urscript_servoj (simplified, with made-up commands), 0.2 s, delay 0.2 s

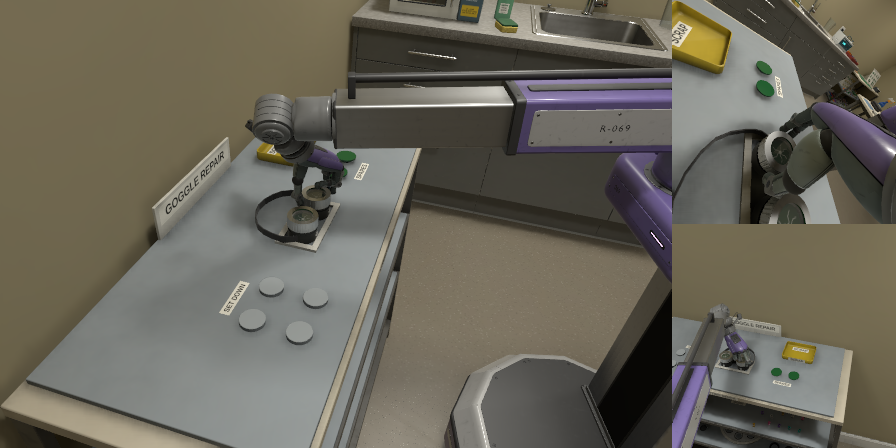R joints 1 85 256 -27 -111 131, 714 -102 901, 0 0 -100, -73 -69 0, 64, tips 15 8 122, 24 87 123, 6 87 123, -9 32 78, -19 33 71. Torso joints 663. Base. Camera 686 752 1467, -2 -80 -60, -100 -2 5
servoj([0.0196, 1.4881, 0.256, -0.4723, -1.9389, 2.2935])
rq_move(79)
set_thumb([0.015, 0.008, 0.122])
set_index([0.024, 0.087, 0.123])
set_middle([0.006, 0.087, 0.123])
set_ring([-0.009, 0.032, 0.078])
set_little([-0.019, 0.033, 0.071])
set_torso([0.663])
set_base([0.000, 0.000, 0.0000])

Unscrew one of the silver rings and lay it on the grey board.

rq_move(148)
set_thumb([0.016, 0.027, 0.120])
set_index([0.023, 0.073, 0.123])
set_middle([0.006, 0.075, 0.122])
set_ring([-0.009, 0.031, 0.074])
set_little([-0.018, 0.032, 0.068])
